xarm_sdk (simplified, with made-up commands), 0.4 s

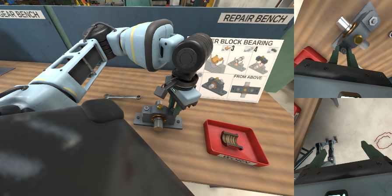R 310 -381 255, 0 0 -100, 0 -100 0, 110. L 413 150 106, 0 0 -100, 36 93 0, 24. Base. Head 46 47. Camera 184 58 406, 47 50 -73, 72 -69 0
right.set_servo_cartesian([309.7, -380.9, 254.7, 180.0, 0.0, 0.0])
right.set_gripper_position(850)
left.set_servo_cartesian([412.7, 149.8, 105.7, -179.9, -0.2, 158.6])
left.set_gripper_position(187)
base.move(0.0, 0.0, 0.0)
head.move(46.3, 46.7)

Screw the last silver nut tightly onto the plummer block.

right.set_servo_cartesian([309.7, -380.9, 255.2, 180.0, 0.0, 0.0])
left.set_servo_cartesian([412.6, 150.0, 105.8, -180.1, 0.0, 208.2])
base.move(0.1, -0.1, 0.0)
